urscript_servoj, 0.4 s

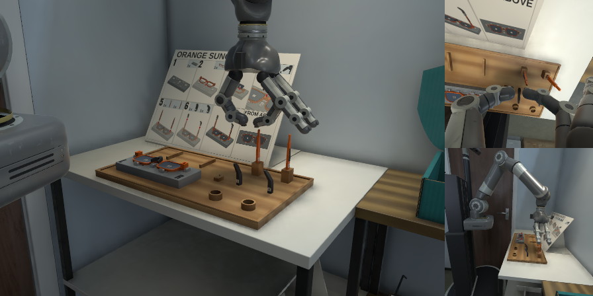R joints 13 25 -23 109 -3 57 42, 484 -278 125, -1 -1 -100, -16 -99 1, 12, tips 0 -19 158, 30 125 157, 0 17 160, -30 125 157. Torso joints 733. Camera -272 -459 305, 91 29 -29, 31 -95 1
servoj([0.2350, 0.4418, -0.4069, 1.8985, -0.0603, 0.9916, 0.7252])
rq_move(234)
set_thumb([0.000, -0.019, 0.158])
set_index([0.030, 0.125, 0.157])
set_middle([0.000, 0.017, 0.160])
set_ring([-0.030, 0.125, 0.157])
set_torso([0.733])

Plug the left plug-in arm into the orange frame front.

servoj([0.2498, 0.4956, -0.4261, 1.8695, -0.0058, 0.9618, 0.8086])
rq_move(235)
set_index([0.030, 0.125, 0.156])
set_middle([0.000, 0.016, 0.160])
set_ring([-0.030, 0.125, 0.156])
